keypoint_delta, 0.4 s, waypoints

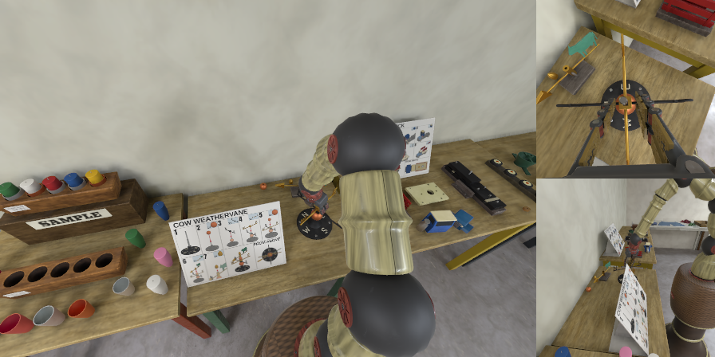R 233 821 578, 31 91 29, 69 0 -73, 41. Base. Camera 1741, 0 74 67, 100 0 0

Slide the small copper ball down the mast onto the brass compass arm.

R460445478497500500499500502 B500500500
